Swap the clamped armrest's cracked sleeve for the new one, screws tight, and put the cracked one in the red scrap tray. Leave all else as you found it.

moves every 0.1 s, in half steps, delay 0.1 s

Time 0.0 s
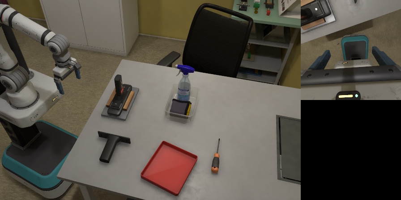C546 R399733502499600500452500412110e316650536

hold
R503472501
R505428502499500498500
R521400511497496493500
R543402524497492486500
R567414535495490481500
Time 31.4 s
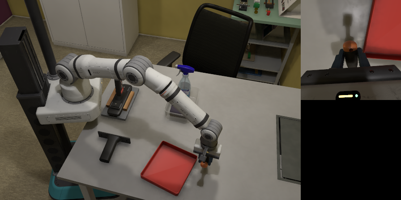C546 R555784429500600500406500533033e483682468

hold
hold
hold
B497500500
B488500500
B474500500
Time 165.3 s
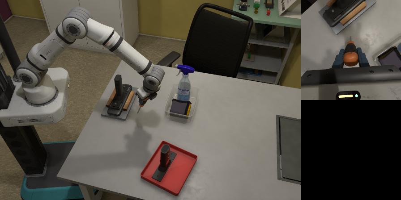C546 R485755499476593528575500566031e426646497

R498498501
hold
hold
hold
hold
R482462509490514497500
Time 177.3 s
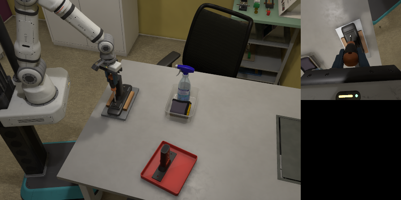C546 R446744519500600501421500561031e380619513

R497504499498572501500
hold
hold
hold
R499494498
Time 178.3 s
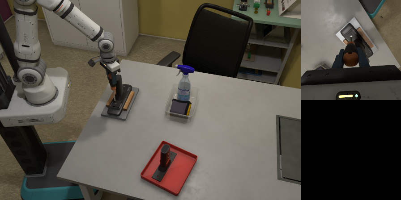C546 R446742519500600500429500571031e379619513

R500500500500388500500
R500500500500388500500
R498500501500386500500
R498500501500386500500
R498498501500388500500
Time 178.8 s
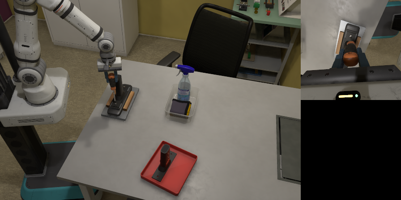C546 R446742519500600500402500480031e379619513

R500498500500388500500
R500500500498386501500
R500500500498386501500
R498500501500388500500
R497498499500388500500
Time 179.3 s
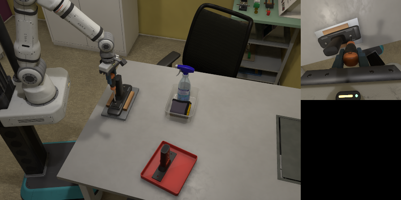C546 R446742519499600500463499407031e379619513

R499500498500388500500
R500500500500386500500
R500500500500386500500
R499498498499386498500
R499498498499388498500
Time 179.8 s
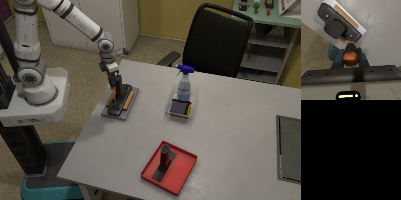C546 R445742519500600500558500419031e379619513

R500498500498388501500
R500500500498388501500
R502500499500386500500
R499500498500386500500
R500500500500394500500
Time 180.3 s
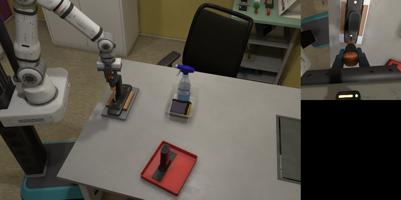C546 R446742519500600500600500504031e379619513

R500510500500432500500
R502518499500480500500
R500514500500540500500
R498506501500584500500
R498506501500608500500
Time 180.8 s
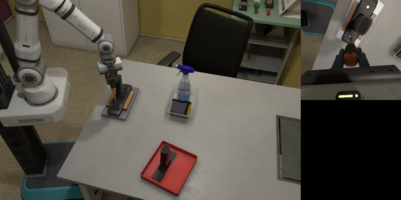C546 R446744519500600500597500525031e381619513

R500506500500614500500
R500506500501616502500
R500506500500616500500
R500506500500614500500
R500506500500614500500
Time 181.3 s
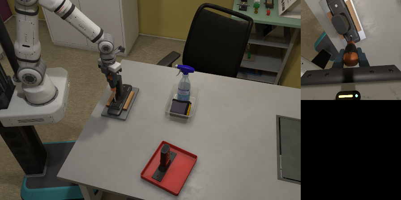C546 R445744519500600500575500433031e381619513

R500506500500616500500
R500506500500616500500
R500504500500616500500
R502504499500616500500
R501504497500614500500
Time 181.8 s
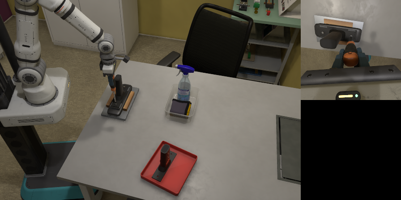C546 R446744519500600500485500401031e381619513

R501504497500614500500
R499504498498616501500
R500504500498616501500
R499504498498614501500
R499504498500614500500
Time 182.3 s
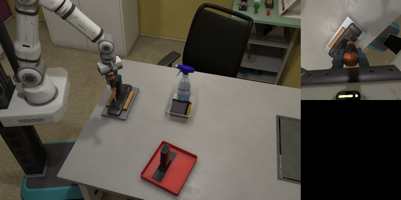C546 R446744519500600500409500458031e381619513

R499504498500616500500
R499504498499616503500
R499504498499616503500
R499504498501614502500
R499504496500614500500
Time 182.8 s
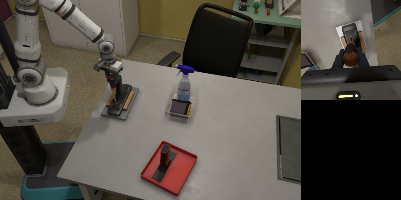C546 R446744519500600500416500554031e381619513

R499504498498608501500
R499504498499572503500
hold
R497504499
R497504499498502501500
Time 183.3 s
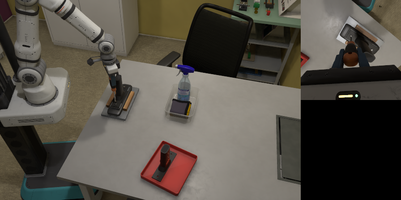C546 R446744519500600500461500592031e381619513

hold
hold
R497494499
R497488499498494501500
R498486501498458501500
R501492502500416500500
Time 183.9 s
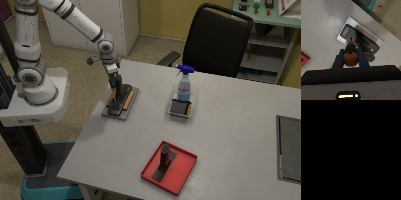C546 R446743519500600500460500592031e380619513

R501498502501392502500
R500500500500388500500
R500500500500388500500
R500500500500388500500
R500500500500386500500
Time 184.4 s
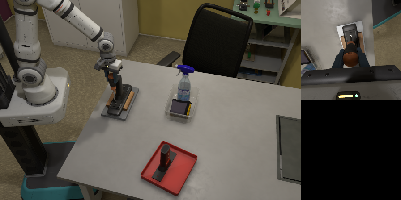C546 R446742519500600500404500529031e379619513

R498500501500386500500
R498498501500388500500
R498498501498388501500
R500500500498386501500
R498500501500386500500
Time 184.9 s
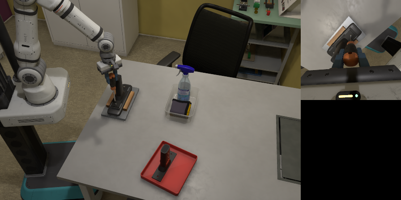C546 R446742519500600500423500436031e379619513

R499500498500388500500
R499498498500388500500
R499500498500386500500
R500500500500386500500
R499500498499388498500
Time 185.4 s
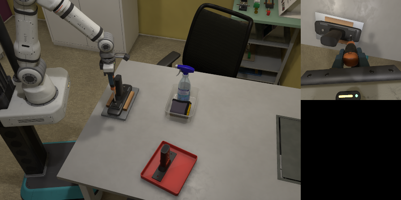C546 R445742519499600500512500401031e379619513

R499498498499388498500
R499498498498388501500
R500498500498386501500
R500500500500386500500
R500500500500388500500
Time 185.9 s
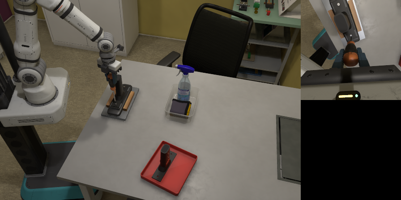C546 R445742519500600500590500456031e379619513

R499500498500388500500
R502502499500394500500
R502510499500430500500
R500516500499478498500
R500514500500540500500
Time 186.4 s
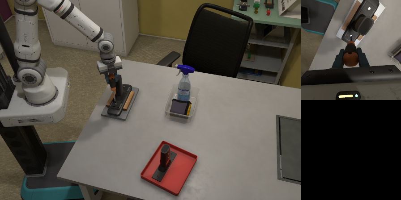C546 R446743519500600500591500541031e380619513

R498506501500586500500
R500506500501608502500
R498506501500614500500
R498506501500616500500
R498506501500616500500
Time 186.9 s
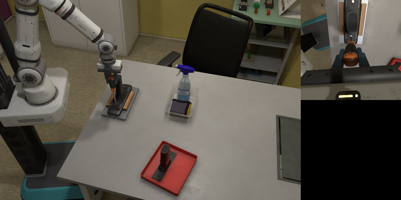C546 R446744519500600500597500477031e381619513

R500506500500614500500
R502506499500614500500
R502506499500616500500
R502506499500616500500
R502506499500614500500
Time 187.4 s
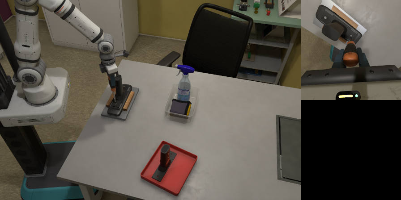C546 R445744519500600500534500406031e381619513

R500506500500614500500
R502506499500616500500
R502504499498616501500
R502504499498616501500
R499504498498614501500
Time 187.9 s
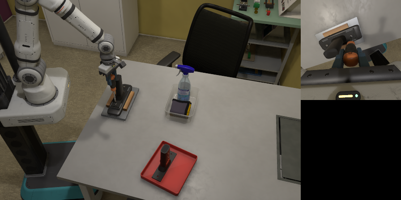C546 R446744519500600501440500420031e381619513

R499504498500614500500
R499504496500614500500
R501504497498616501500
R501504497498616501500
R499504498498616501500
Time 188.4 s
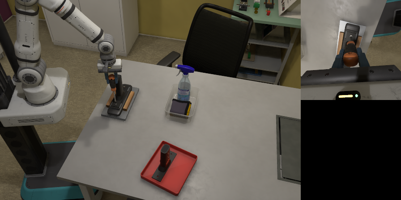C546 R446744519500600501400500507031e381619513

R499504496500614500500
R499504496500614500500
R499504498501608502500
R499504498499572503500
hold
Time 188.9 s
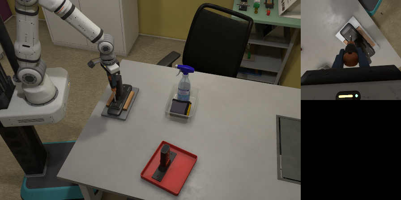C546 R446744519501600501450500586031e381619513

hold
R499504498498502501500
hold
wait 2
R497494499
R497488499498494501500
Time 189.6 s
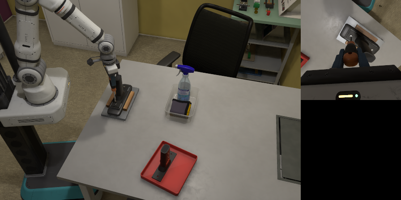C546 R446744519500600500461500592031e381619513

R500486500498456501500
R501492502500416500500
R501498502500392500500
R498500501500388500500
R498500501498388501500
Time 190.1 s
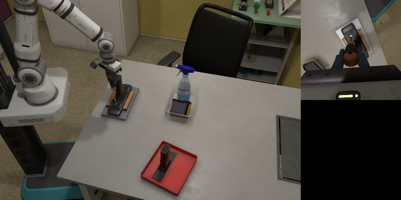C546 R446742519500600500417500555031e379619513

R500500500498388501500
R500500500500388500500
R498500501501386502500
R498498501500386500500
R498498501500388500500
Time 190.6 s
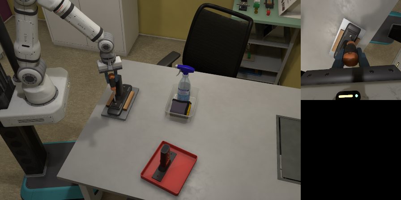C546 R446743519500600500408500461031e379619513

R498500501500388500500
R497500499498388501500
R500500500498386501500
R499498498500386500500
R499500498500386500500
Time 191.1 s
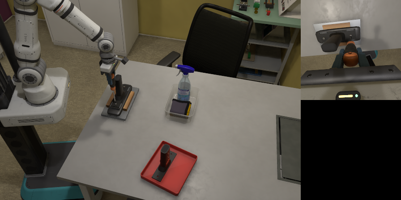C546 R445742519499600500482500402031e379619513

R499500498500388500500
R500500500500388500500
R500498500500388500500
R499498498499386498500
R499498498499386498500
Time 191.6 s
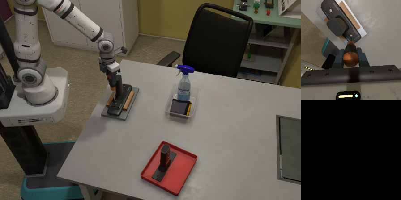C546 R445742519499600500573501431031e379619513

R501500497500388500500
R502500499498388501500
R502500499498386501500
R500500500499394498500
R500510500500432500500
